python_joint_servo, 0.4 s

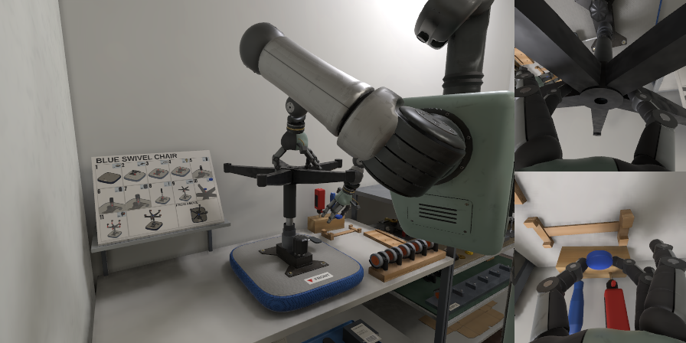R joints 91 70 -114 86 -47 -11 33, 593 -534 112, 38 -12 -92, 30 95 0, 33, tips 0 -27 145, 23 78 145, 0 24 147, -23 77 145. L joints 126 7 -105 94 -62 18 56, 549 -97 408, 28 -24 -93, 61 80 -2, 86, tips 0 52 145, 23 -97 134, 0 -51 147, -23 -101 130. Torso joints 627. Base. Camera -57 690 568, 69 -70 -17, -71 -70 -2
right.servo_j([1.588, 1.213, -1.995, 1.503, -0.818, -0.198, 0.575])
right.gripper.move(0.033)
right.move_thumb(0.000, -0.027, 0.145)
right.move_index(0.023, 0.078, 0.145)
right.move_middle(0.000, 0.024, 0.147)
right.move_ring(-0.023, 0.077, 0.145)
left.servo_j([2.198, 0.120, -1.831, 1.638, -1.078, 0.322, 0.982])
left.gripper.move(0.086)
left.move_thumb(0.000, 0.052, 0.145)
left.move_index(0.023, -0.097, 0.134)
left.move_middle(0.000, -0.051, 0.147)
left.move_ring(-0.023, -0.101, 0.130)
torso.move(0.627)
base.move(0.000, 0.000, 0.000)

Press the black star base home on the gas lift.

right.servo_j([1.587, 1.213, -1.996, 1.503, -0.817, -0.198, 0.575])
right.gripper.move(0.018)
right.move_thumb(0.000, -0.017, 0.142)
right.move_middle(0.000, 0.007, 0.142)
left.servo_j([2.252, 0.129, -1.823, 1.613, -1.096, 0.388, 0.962])
left.gripper.move(0.085)
left.move_index(0.023, -0.103, 0.129)
left.move_ring(-0.023, -0.103, 0.129)
